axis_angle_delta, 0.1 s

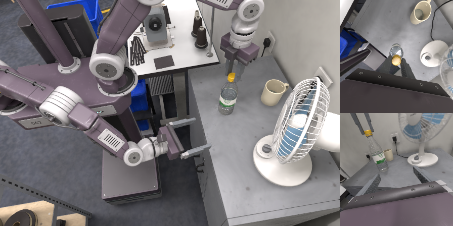R 248 452 118, -26 93 -27, 96 27 0, 110. L 114 598 255, 1 -1 -100, 87 50 0, 30. Camera 625 354 855, -55 0 -83, 14 99 -9

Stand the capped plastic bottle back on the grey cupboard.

right position: 0.0 0.0 0.0; rotation: 0.50 -0.09 -0.86 0.1
left position: -3.7 3.4 -0.5; rotation: 0.84 0.43 0.33 0.6; gripper: 2.1
